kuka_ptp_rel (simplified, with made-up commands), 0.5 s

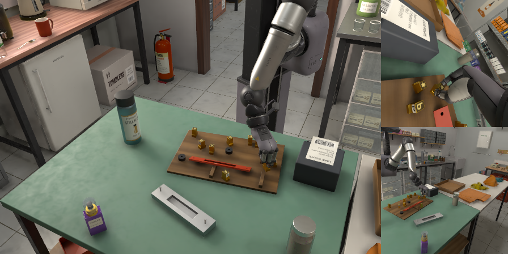R joints 152 21 -64 124 -79 39 49, 297 -475 53, 0 0 -100, 93 -36 0, 4, tips 13 28 104, 13 52 106, 6 36 58, -8 34 52. Torso joints 681. Base. Camera 752 -1101 749, -64 49 -59, 63 77 -5

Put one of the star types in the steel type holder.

PTP_REL {A1 -3.55, A2 -0.86, A3 -8.01, A4 -8.19, A5 -5.97, A6 1.71, A7 19.75}
GRIP(0.0)
SET_middle({middle_x 0.1, middle_y 0.6, middle_z -2.8})
SET_ring({ring_x 0.0, ring_y 0.0, ring_z -2.0})
SET_torso({t1 -0.8})
